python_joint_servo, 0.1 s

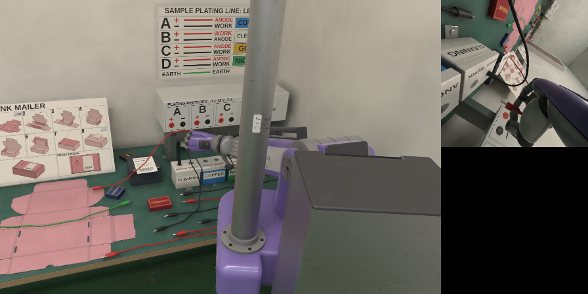R joints -19 66 46 106 -44 158, 640 334 176, 91 39 -16, -39 92 1, 0, tips 18 37 104, 19 57 104, 7 32 69, -8 29 64, -17 30 56. Torso joints 689. Base. Camera -623 236 819, 88 -1 -47, 2 -100 5
arm.servo_j([-0.326, 1.148, 0.046, 1.851, -0.762, 2.761])
arm.gripper.move(0.000)
arm.move_thumb(0.018, 0.037, 0.104)
arm.move_index(0.019, 0.057, 0.104)
arm.move_middle(0.007, 0.032, 0.069)
arm.move_ring(-0.008, 0.029, 0.064)
arm.move_little(-0.017, 0.030, 0.056)
torso.move(0.689)
base.move(0.000, 0.000, 0.000)

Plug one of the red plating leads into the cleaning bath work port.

arm.servo_j([-0.327, 1.141, 0.047, 1.858, -0.763, 2.751])
arm.move_thumb(0.021, 0.056, 0.091)
arm.move_index(0.024, 0.038, 0.090)
arm.move_middle(0.007, 0.033, 0.069)
arm.move_ring(-0.008, 0.029, 0.063)
arm.move_little(-0.017, 0.030, 0.057)
